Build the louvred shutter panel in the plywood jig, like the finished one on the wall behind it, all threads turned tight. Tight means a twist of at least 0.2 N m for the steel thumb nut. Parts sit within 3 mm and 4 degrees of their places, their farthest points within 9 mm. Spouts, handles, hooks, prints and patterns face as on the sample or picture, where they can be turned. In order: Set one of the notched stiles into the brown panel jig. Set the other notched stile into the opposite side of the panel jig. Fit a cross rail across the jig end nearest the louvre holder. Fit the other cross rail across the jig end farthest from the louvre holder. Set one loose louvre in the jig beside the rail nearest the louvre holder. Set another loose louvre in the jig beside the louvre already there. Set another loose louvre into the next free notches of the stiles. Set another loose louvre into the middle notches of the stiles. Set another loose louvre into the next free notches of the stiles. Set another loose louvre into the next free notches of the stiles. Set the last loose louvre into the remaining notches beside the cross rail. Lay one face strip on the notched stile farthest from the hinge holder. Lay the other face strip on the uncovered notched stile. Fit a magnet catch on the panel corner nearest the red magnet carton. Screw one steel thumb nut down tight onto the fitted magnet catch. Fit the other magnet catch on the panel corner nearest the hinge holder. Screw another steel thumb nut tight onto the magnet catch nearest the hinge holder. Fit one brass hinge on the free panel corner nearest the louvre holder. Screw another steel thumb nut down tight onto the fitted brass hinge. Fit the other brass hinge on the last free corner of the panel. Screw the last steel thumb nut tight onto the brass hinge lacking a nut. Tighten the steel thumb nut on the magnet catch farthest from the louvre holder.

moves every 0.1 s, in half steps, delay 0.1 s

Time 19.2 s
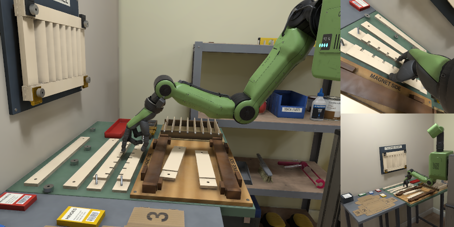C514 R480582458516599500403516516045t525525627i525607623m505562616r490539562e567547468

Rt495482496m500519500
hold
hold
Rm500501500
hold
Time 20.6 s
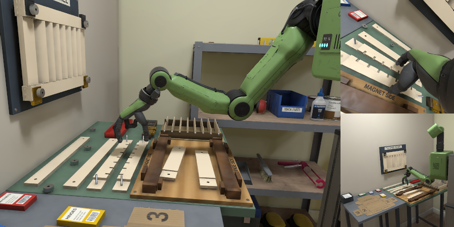C514 R472573458509600501401508514074t515504624i524590625m506595625r490540566e562544467

R442522498500494513500t500507500i500488500m500488500
R457550497499496508500t500506500m500488500
R471560499500496506500t500504500m500495500
R484552499i500498500m500495500
R490538499499498502500t500503500
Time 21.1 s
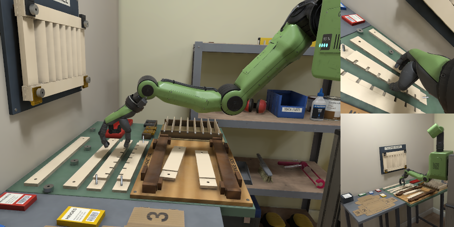C514 R459581458500600501400500509050t515514624i524578625m506580626r490540566e556539465

R496520499t500502500i500498500m500497499
R500506500t500509499i499495500m500494499r500500498
Rt500501500i500501500m501500500r499500500
Ri500502500m500501500
Rr500500501
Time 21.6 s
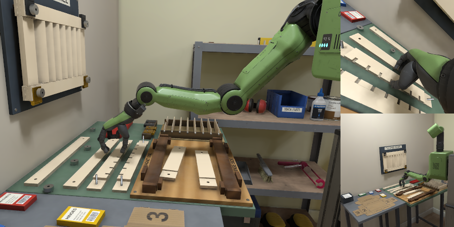C514 R458585458500600501400500508041t515519624i523576625m506575625r490540565e555539465

R500506500m500501500
R500510500e502510501
R500508500e502514501
Re502508501
hold
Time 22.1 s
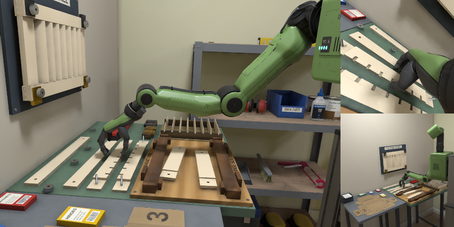C514 R458586458500600501400500508045t515517624i524577625m506577625r490540566e555541465

hold
hold
R500516500
R500530500
R500528500
R500520500
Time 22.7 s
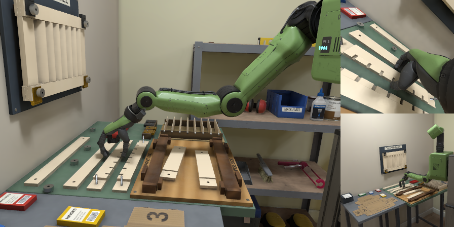C514 R458589458500600501400500508045t515517624i524577625m506577625r490540566e555541465

hold
hold
R500500500
hold
Rt500505500i500496500m500496500
Ri500495500m500495500
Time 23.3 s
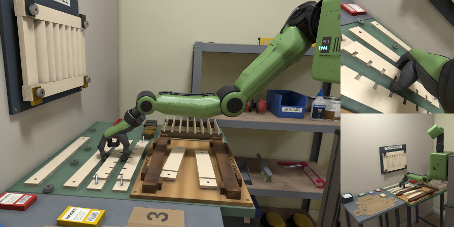C514 R458592458500600501400500508045t515517624i524577625m506577625r490540566e555541464

Rt500505500i500495500
Rt500505500i500495500m500495500
Rt500505499i500498499m500498499
Rt501516496i499493498m500494498r500500498
Rt502527492i499488497m499489496r500500497
Rt503528491i499486497m499487496
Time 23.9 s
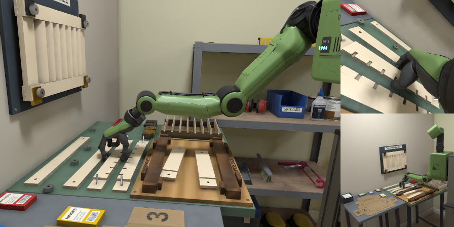C514 R458592458500600501400500508036t515522624i524572625m507572625r490540566e555541464

Ri498485497m499486496r500500497
Rr500500497
Rm500486495
Rr500500497
hold
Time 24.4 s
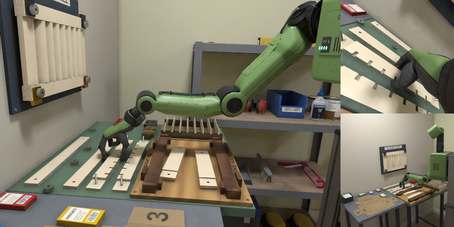C514 R458592458500600501400500508034t515523624i523572625m506572625r490540561e555541464

R500500500
R500490500t502527492r500501498
R502476501501500503500
R504452501
R509432499501500503500r500501499
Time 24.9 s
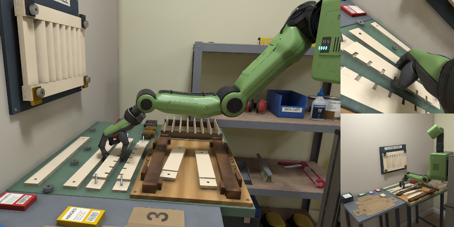C514 R458590458499600501400499508033t515523624i523572625m507572625r490541557e556541465

R515414499501502503500
R523408499501502504500
R536410499501502504500m499487496r500501499
R549422497501502504500
R569450493500500500500
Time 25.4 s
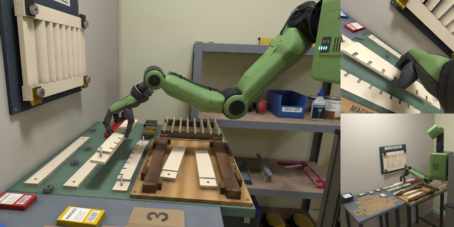C514 R463568458496600502401496509033t515523624i523572625m506572625r490542556e559543467

R588484493
R593508492499498496500
R587520492
R565536494499498496500
R545550496499498496500
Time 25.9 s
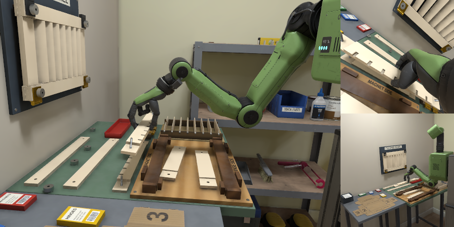C514 R485564456496600502400496509033t515523624i523572625m506571625r490543556e573552470

R532558498499498496500
R528558498499500496500
R523548499499500496500
R517532499499500497500
R506516500
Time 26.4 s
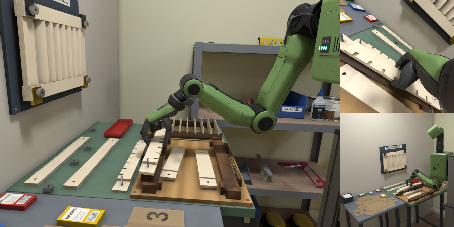C514 R494578456500600501400500507033t515523624i523572625m506571625r490543556e585557471

R502506501
R500500500
hold
hold
hold
R503502497501498498500
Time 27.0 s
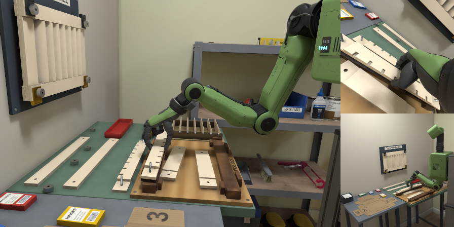C514 R495580456500600501400500508033t515523624i523572625m506571625r490543556e587557471

R506508496502496494500
R506512496
R501514498
R496514499t501527492
R494510500
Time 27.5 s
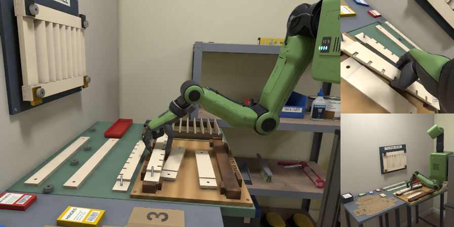C514 R496583455503600501400503506033t515523624i523572625m506571625r490543556e587557470

R494506500
R498504499
R500504500
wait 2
R502498501501500498500
R502492501
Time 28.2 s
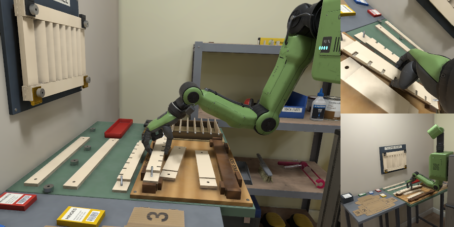C514 R495584455503600501400503506033t514523624i523571625m506571625r490543556e586557470

R503490499501500498500
R503494499501502498500
R498502499
R494508500
R494508500500500500500
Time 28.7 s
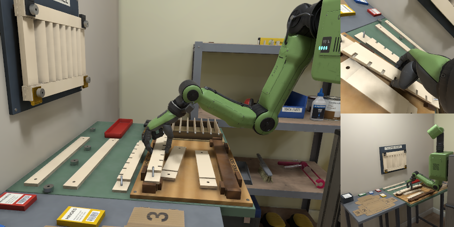C514 R496583455505600501400505507033t514523624i523571625m506571625r490543556e585557469

R498506499
hold
hold
R500502500t501521494i500490498m500491497
Rt500507498i500497499m500497499
Rt500499500i500501500m500501500
